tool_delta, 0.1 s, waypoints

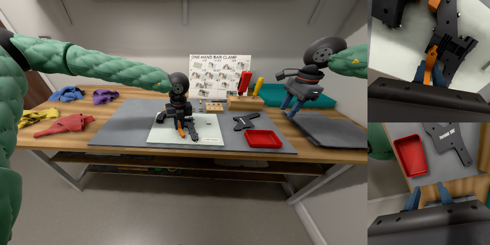R 427 280 424, 0 100 0, 6 0 100, 43. L -22 388 448, 0 100 -1, 98 0 18, 18. Base. Head 3 38. Camera 435, 0 63 78, 100 0 0

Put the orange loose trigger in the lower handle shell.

R500500500500500498500 L500500501500501501491 B500499500 E499500
